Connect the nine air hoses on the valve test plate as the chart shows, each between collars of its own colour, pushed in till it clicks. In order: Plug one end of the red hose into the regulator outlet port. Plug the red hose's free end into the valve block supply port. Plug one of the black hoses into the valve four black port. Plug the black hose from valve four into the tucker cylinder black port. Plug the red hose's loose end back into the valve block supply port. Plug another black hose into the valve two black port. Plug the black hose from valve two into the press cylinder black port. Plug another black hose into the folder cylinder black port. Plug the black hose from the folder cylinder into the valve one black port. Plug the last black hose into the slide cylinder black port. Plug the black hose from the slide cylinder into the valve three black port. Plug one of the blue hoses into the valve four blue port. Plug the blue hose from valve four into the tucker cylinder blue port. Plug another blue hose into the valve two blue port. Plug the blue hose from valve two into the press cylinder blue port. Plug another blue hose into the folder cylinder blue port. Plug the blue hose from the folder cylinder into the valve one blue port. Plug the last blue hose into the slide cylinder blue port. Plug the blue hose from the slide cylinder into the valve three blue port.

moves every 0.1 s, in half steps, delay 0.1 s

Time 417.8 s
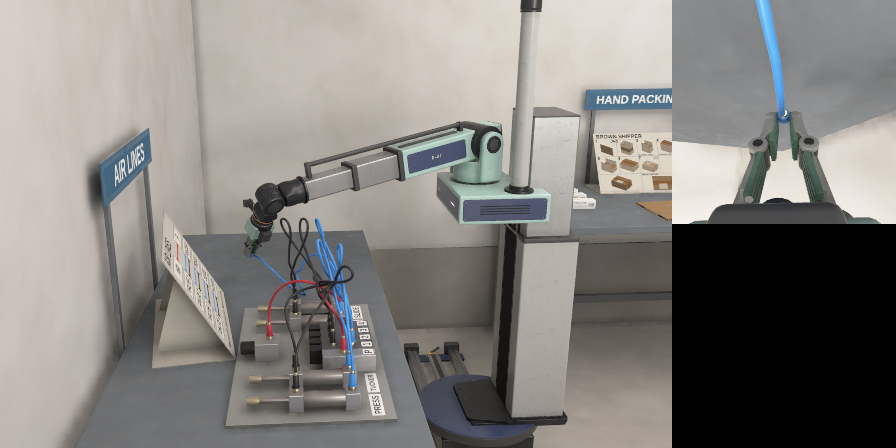C517 R439670757473586544415499448011e477618743

R572480499484538491500
R574482498483540492500
R574482498483540492500
R572482496481540493500
R575480494483538495500
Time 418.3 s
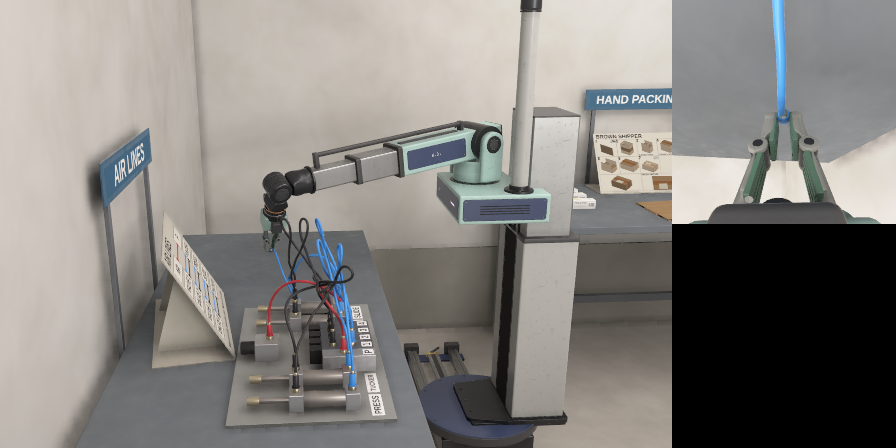C517 R453667757488591539404499472011e483611746

R591478482487528496500
R609476466491518497500
R619474447491514497500
R617472434487516499500
R609472422483524498500
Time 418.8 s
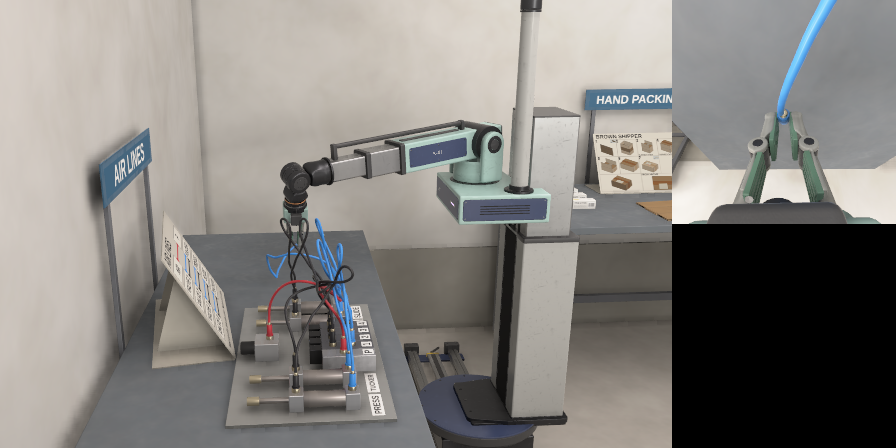C517 R474662751496595532401500490011e501605744

R605476415479530499500
R598480405476534499500
R592484402473536502500
R582488401473538502500
R575492403472538504500
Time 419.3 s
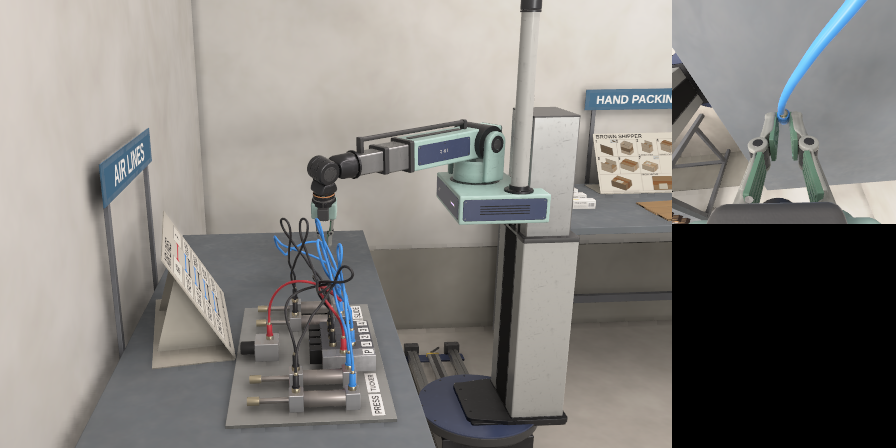C517 R496657732501599517401499512011e517600737

R568496405470540505500
R564496406471540508500
R561496406472540509500
R555496406473538511500
R551498405475538512500
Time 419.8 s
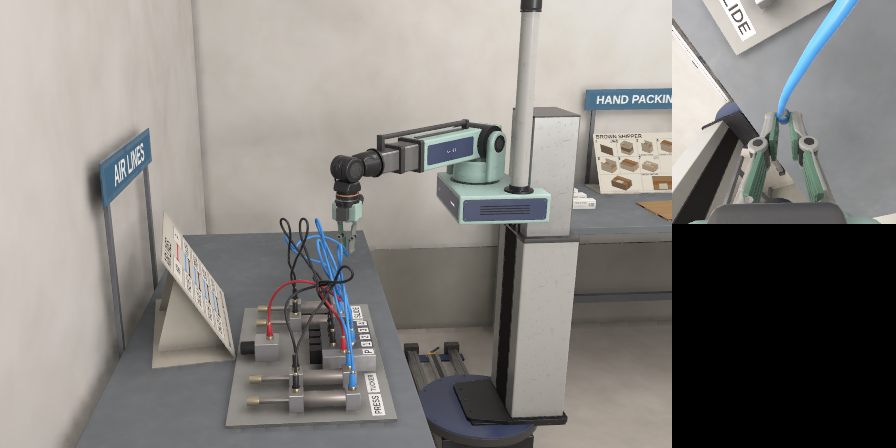C517 R512656710497600495410499543011e532598730

R545498405476538513500
R542498405475538515500
R538498404476538516500
R534500403478540518500
R530500399481540518500
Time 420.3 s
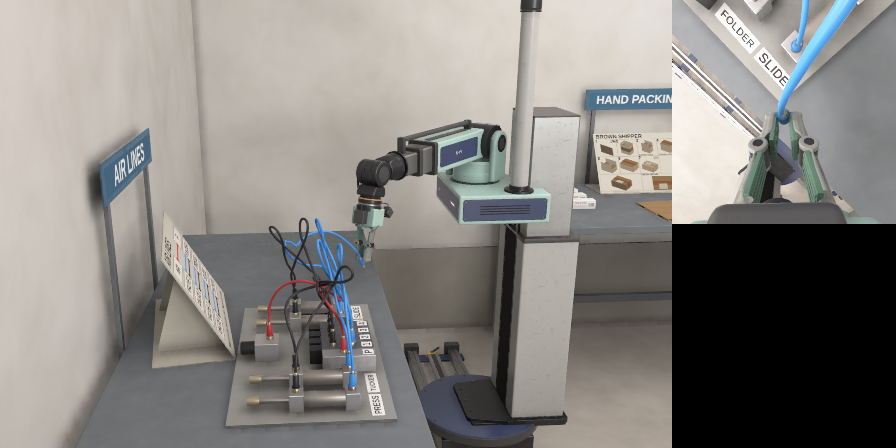C517 R521655690482597481426499567011e547600720

R525502397482540519500
R521502396482538519500
R518504393482538522500
R515504393484540523500
R512504394487540523500
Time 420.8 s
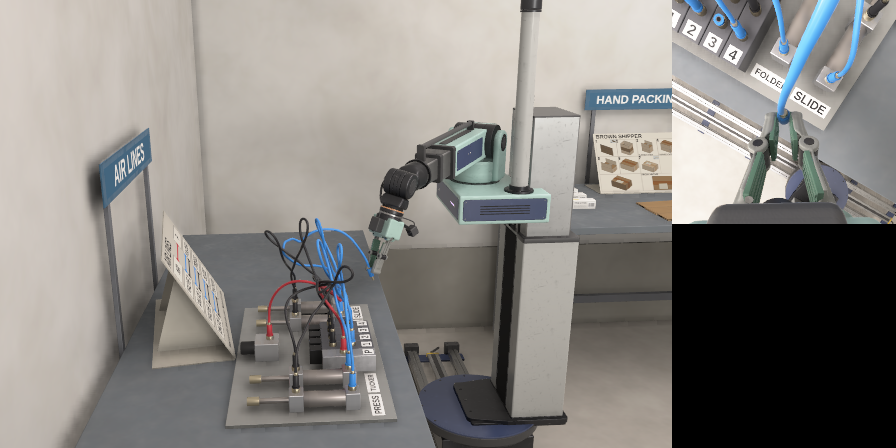C517 R525656670464591478446500584011e559603702

R507504394488540524500
R501508394491540524500
R494514395491540524500
R480524402492540526500
R466534410492538526500
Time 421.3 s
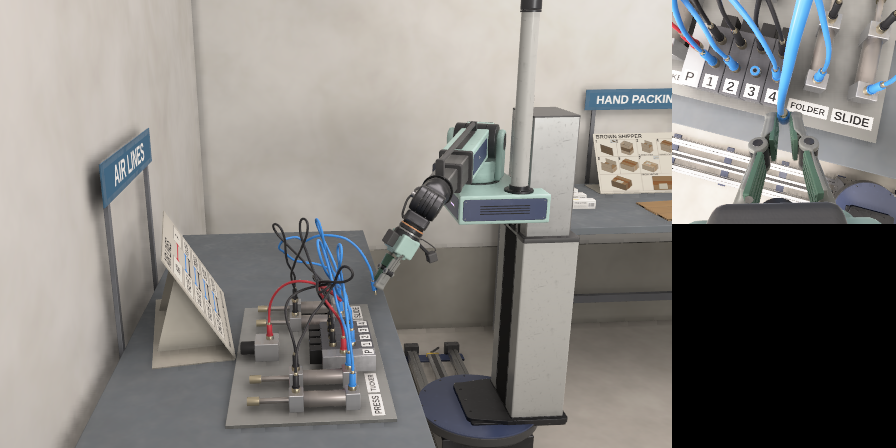C517 R526658647443581485474500596011e568610677

R447544425495532523500
R433546443498526517500
R433542467499516510500
R441532483500508506500
R463518495
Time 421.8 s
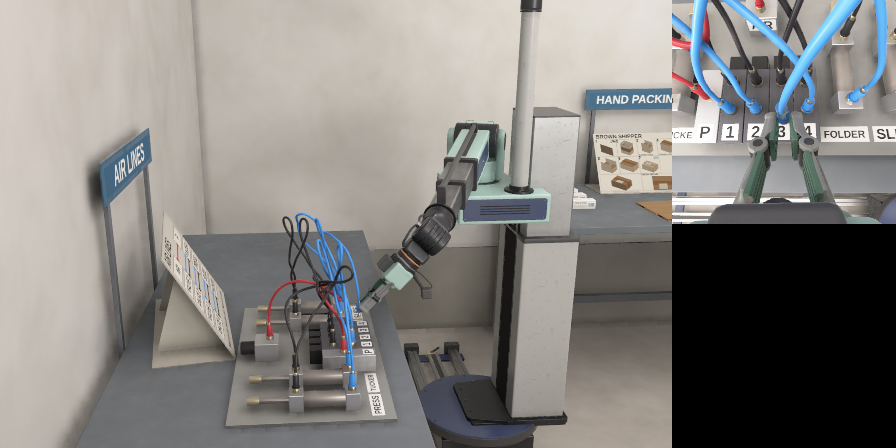C517 R514667634431572496494500600011e561622659

hold
hold
hold
hold
hold
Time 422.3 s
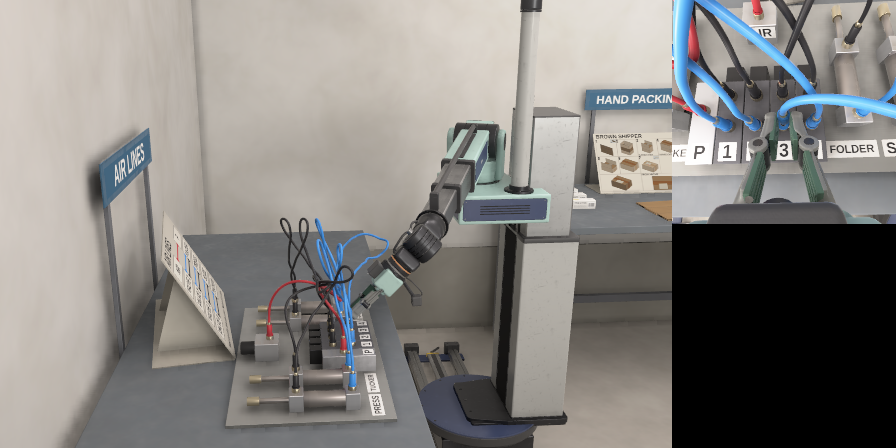C517 R511668633430571496494500600011e559623659

hold
hold
hold
hold
hold
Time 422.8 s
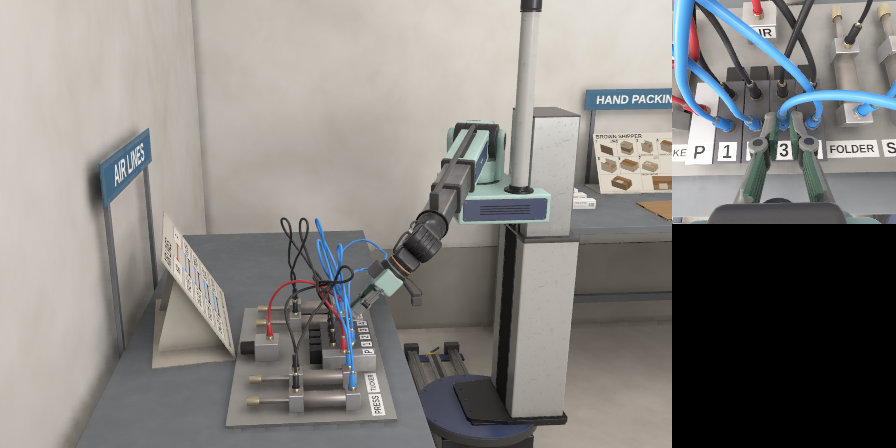C517 R511668633430572496494500600011e559623659

hold
hold
hold
hold
hold
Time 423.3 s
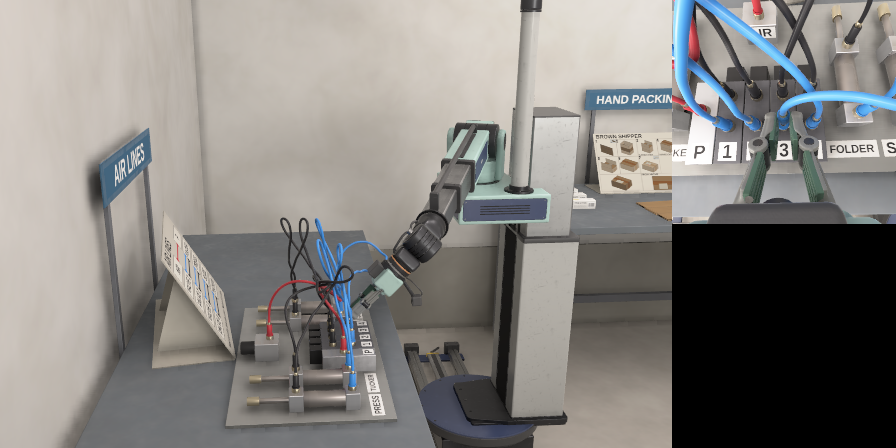C517 R511668633430572496494500600011e559623659

R501506499500500503500
R501510499
R501514499500500503500
R501514499
R500514500
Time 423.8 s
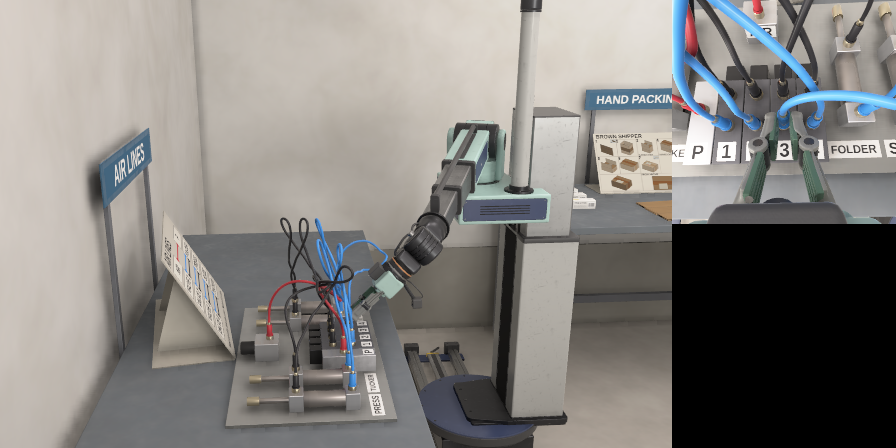C517 R511670633429571496494500600011e560625659

R500514500
hold
hold
R500506500
hold
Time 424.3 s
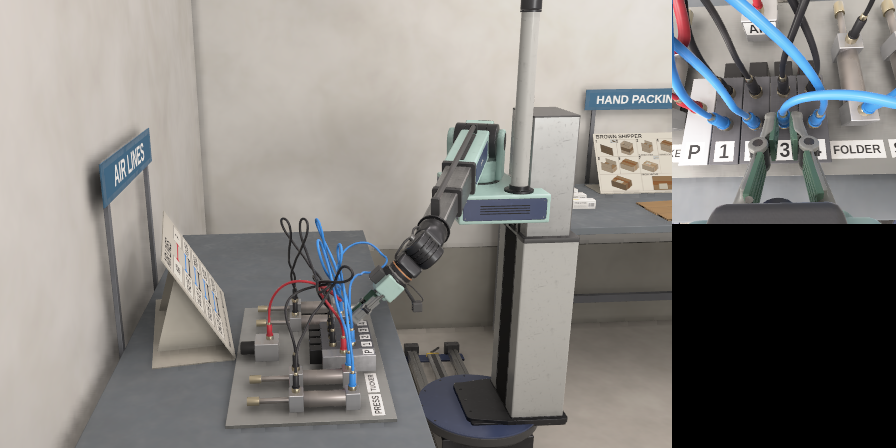C517 R511671633429570496494500600011e560627659

hold
R500512500
R500520500
R500526500
R500524500
R500526500
R500526500
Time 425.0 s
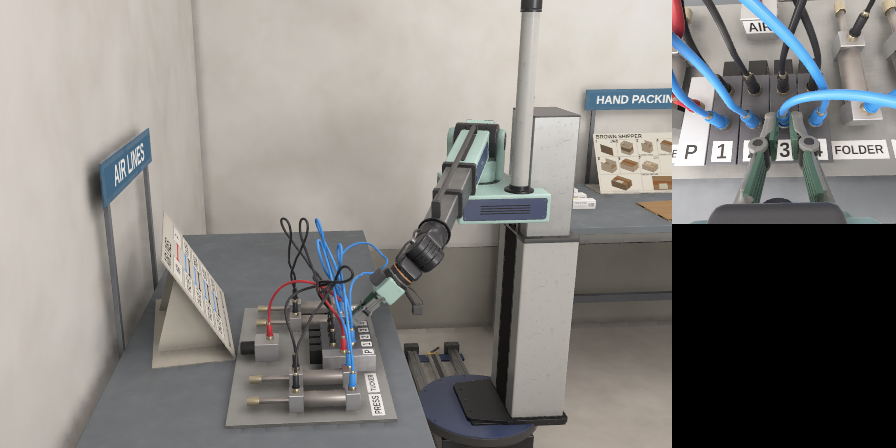C517 R511673633428569496494500600011e561629659

hold
R500518500
R500508500
R500498500
R500494500
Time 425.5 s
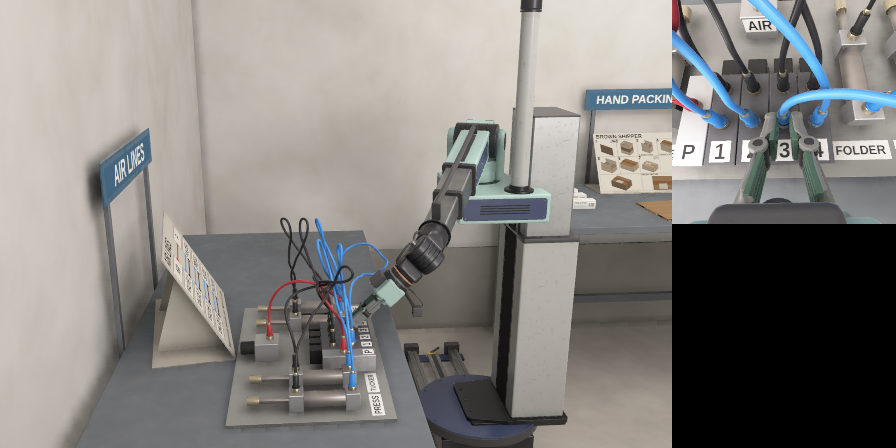C517 R511674633428569496494500600011e561629659

hold
hold
R500498500
R500500500499500501514
R500500500499500501513
hold
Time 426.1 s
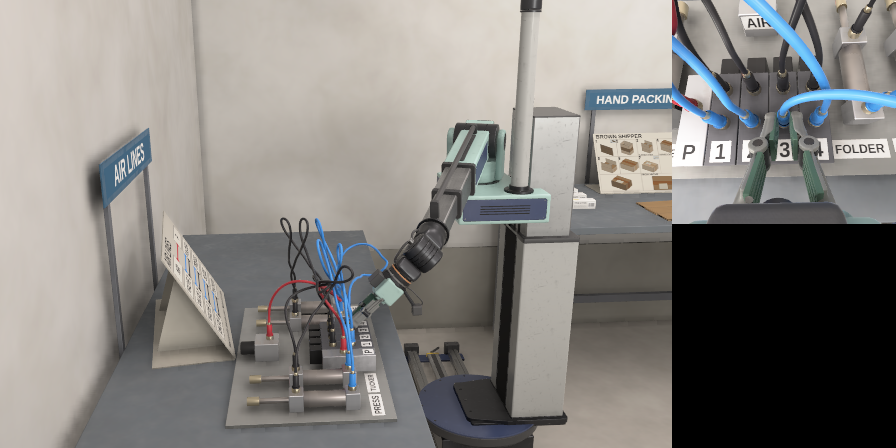C517 R511674633429571496494500600012e560628659

hold
R504498501
R520484502
R541466503
R568450504
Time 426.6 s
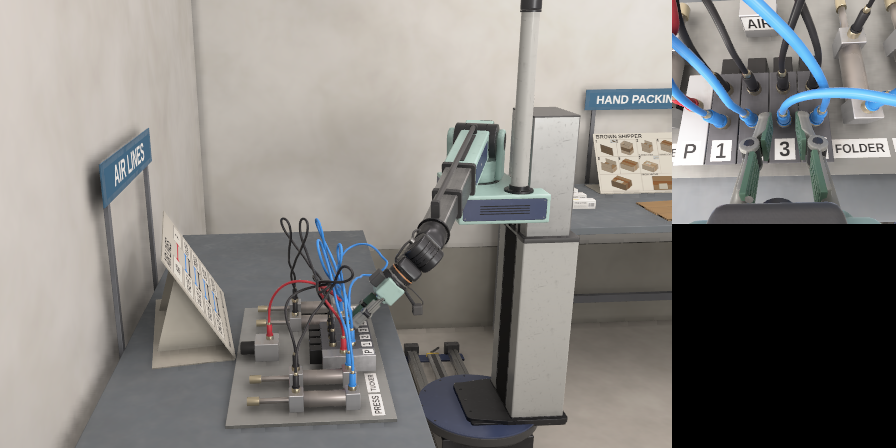C517 R513672633429570496494500600025e563626659

R591448506
R606472504
R611500505
R608520505
R601520504500500500520
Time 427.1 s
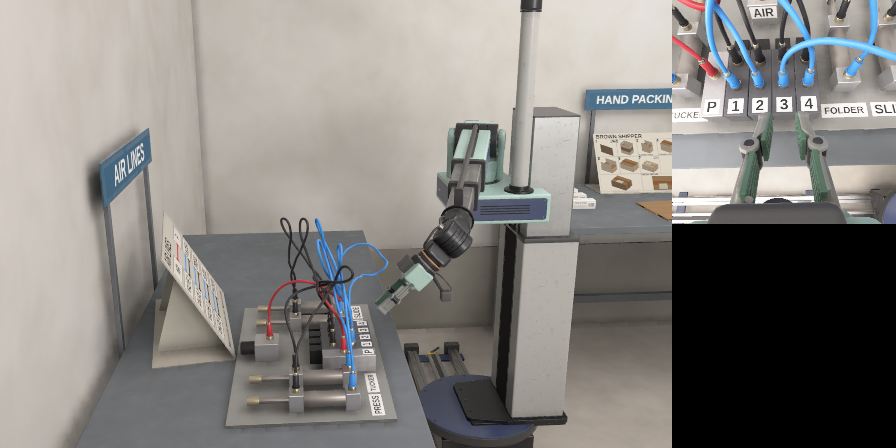C517 R533666634429570496494500600025e581622661

R585510503
R565500504
R538498503
R518498501
hold
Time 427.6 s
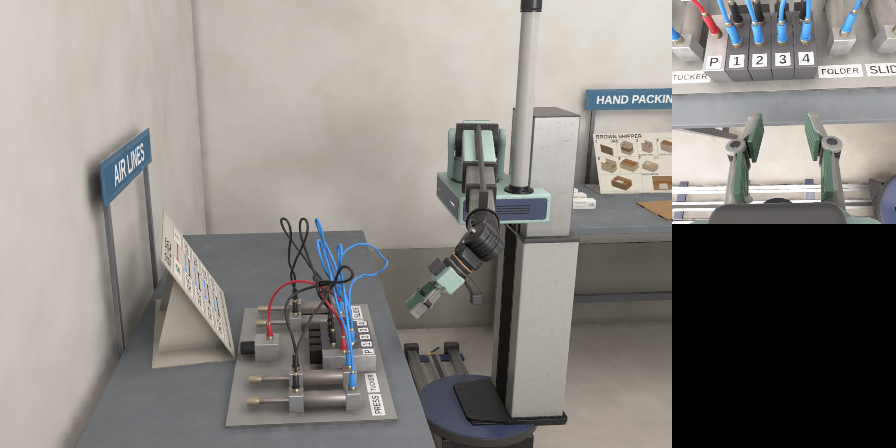C517 R548667635429570496494500600045e593623662

hold
hold
hold
hold
hold
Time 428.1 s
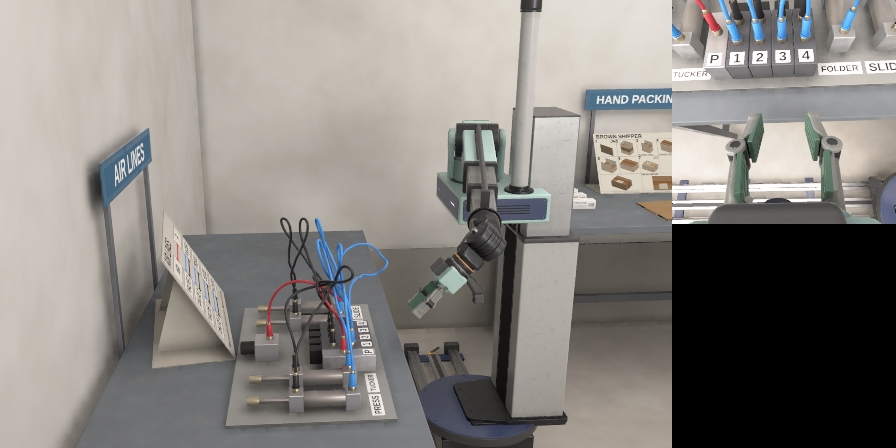C517 R548667635429570496494500600045e593623662

hold
hold
hold
hold
hold
